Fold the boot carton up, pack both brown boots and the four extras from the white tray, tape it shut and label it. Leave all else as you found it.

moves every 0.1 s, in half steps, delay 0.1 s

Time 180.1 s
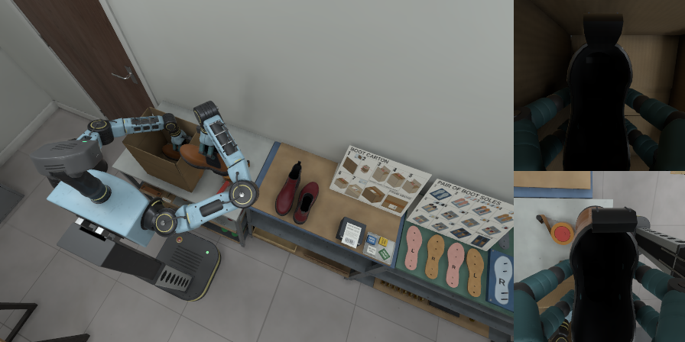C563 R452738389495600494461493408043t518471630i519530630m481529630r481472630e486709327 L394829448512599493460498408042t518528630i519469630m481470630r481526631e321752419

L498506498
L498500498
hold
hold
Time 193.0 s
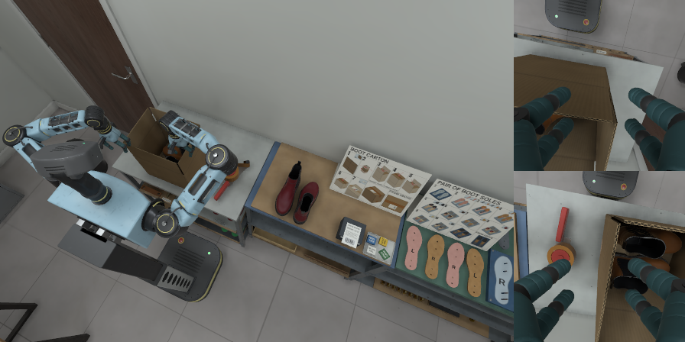C563 R415773408501600500403501524055t518464631i519536631m481536631r481464631e473707355 L337773416500600500403500524056t519536631i519464631m481464631r481536631e267727394

B502456500
B502450500
B503445500
B503440500
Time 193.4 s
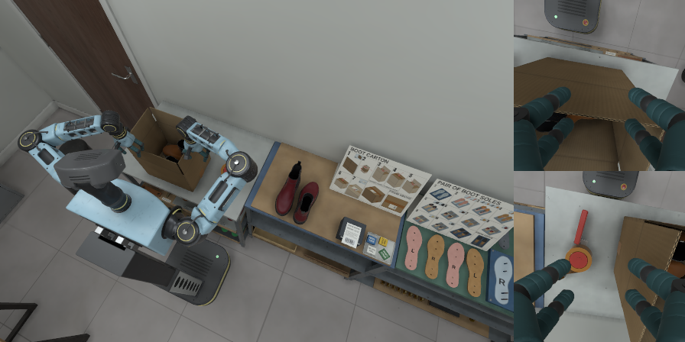C563 R434773401500600500403500524055t518464631i519536631m481536631r481464631e493707348 L356773408500600500403500524056t519536631i519464631m481464631r481536631e287727386

B503436500
B502433500
B502431499
R502498496 B503430499
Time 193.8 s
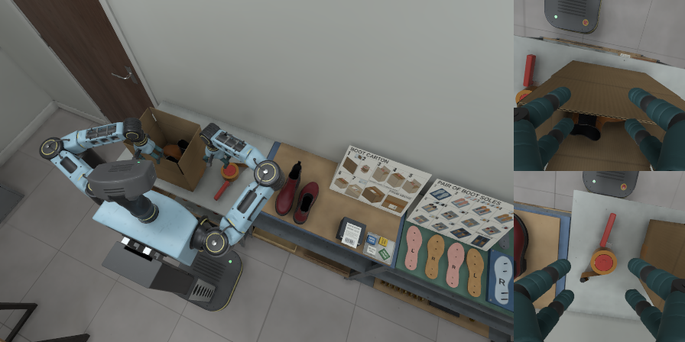C563 R460773391500600500403500524055t518464631i519536631m481536631r481464631e519707338 L382773398500600500403500524056t519536631i519464631m481464631r481536631e313727376

B503430500
B503431500
B503432500
B503434500
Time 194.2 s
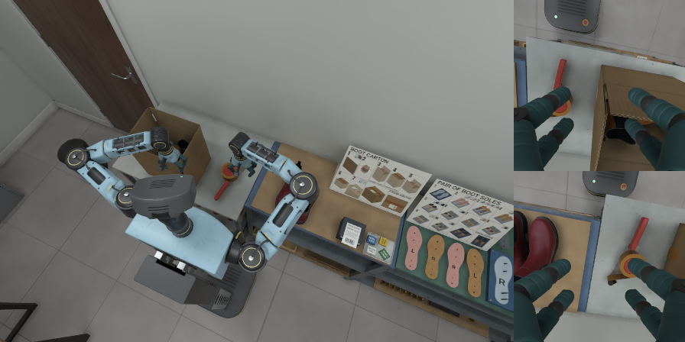C563 R488773380500600500403500524055t518464631i519536631m481536631r481464631e546707327 L410773387500600500403500524056t519536631i519464631m481464631r481536631e341727366

B502437500
B502442500
B502447500
B502452500
